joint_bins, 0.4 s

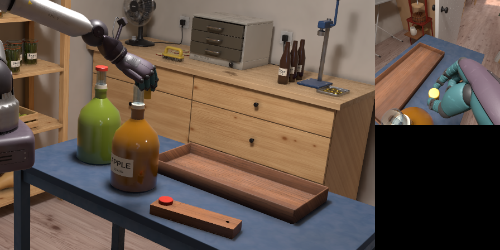R joints -78 57 -74 105 44 21 69, 604 164 1161, 50 28 -82, 49 -87 0, 9, tips 16 28 124, 16 61 125, 6 44 66, -9 41 59, -21 41 53. Torso joints 842. Camera -356 -1264 1589, 59 75 -30, 80 -60 8

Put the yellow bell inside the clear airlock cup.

118 118 128 123 122 129 118 0 128 128 128 128 128 128 128 128 128 128 128 128 128 128 128 128
